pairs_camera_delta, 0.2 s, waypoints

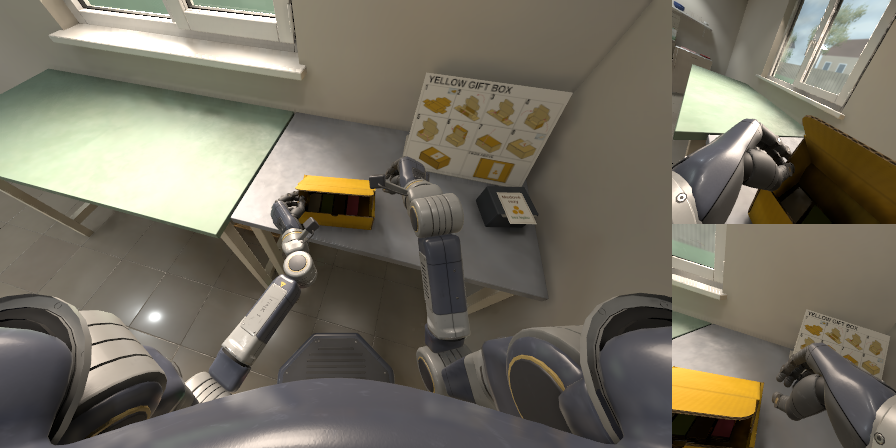R 133 -107 601, -26 8 96, 34 -92 17, 15, tips 15 32 124, 21 61 125, 4 61 125, -12 62 122, -28 64 110. L -109 -77 686, 30 -55 77, 87 50 2, 0, tips 16 -39 124, 22 -54 127, 4 -50 125, -12 -48 120, -28 -49 109. Base. Head 0 58. Camera 645, 0 -53 -85

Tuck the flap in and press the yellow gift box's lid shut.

R: position x=-4 y=-11 z=-7 rotation rx=-4.8 ry=+2.7 rz=-7.0 grip=+1 thumb thumb_x=+0 thumb_y=+0 thumb_z=+0 middle middle_x=+0 middle_y=-1 middle_z=+0 ring ring_x=+0 ring_y=+0 ring_z=+0 little little_x=+0 little_y=-1 little_z=+0 | L: position x=+2 y=+2 z=+4 rotation rx=-0.3 ry=+0.1 rz=+0.5 grip=+1 thumb thumb_x=-4 thumb_y=-26 thumb_z=-13 index index_x=-4 index_y=+26 index_z=-13 middle middle_x=+0 middle_y=+2 middle_z=-1 ring ring_x=+0 ring_y=+1 ring_z=+0 little little_x=+0 little_y=-1 little_z=+0 | base forward=+0 left=-1 turn_left=+0.0
